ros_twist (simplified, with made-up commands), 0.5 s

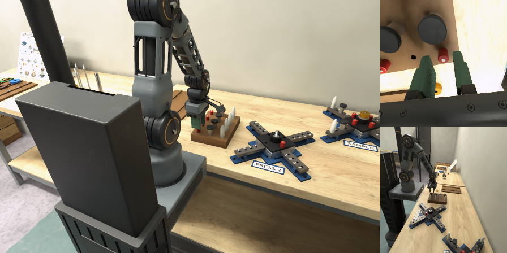R 329 -4 935, -1 0 -100, -100 -1 1, 28. Base. Camera -430 -374 1465, 74 40 -54, 45 -89 -5

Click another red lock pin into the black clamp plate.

twist: {linear: {x: 0.001, y: -0.001, z: -0.042}, angular: {x: -0.02, y: 0.00, z: 0.00}}
gripper: {position: 0.009}
cmd_vel: {linear: {x: 0.000, y: 0.000}, angular: {z: 0.000}}
